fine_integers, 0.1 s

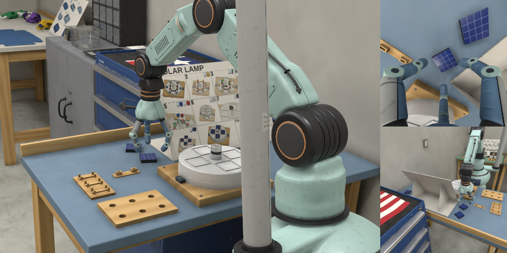R 564 -6 52, -2 0 -100, 7 -100 0, 72, tips 0 -44 146, 38 22 146, -38 22 147. Base. Camera -664 842 655, 73 -60 -34, -62 -78 4
56419,-604,5240,-31375,-1031,241,7165,0,-4392,14644,3796,2171,14635,-3795,2192,14655,0,0,0

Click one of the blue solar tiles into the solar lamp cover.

56840,-563,3940,-31376,-990,103,7205,0,-4329,14591,3800,2182,14628,-3772,2188,14601,11,-8,-1
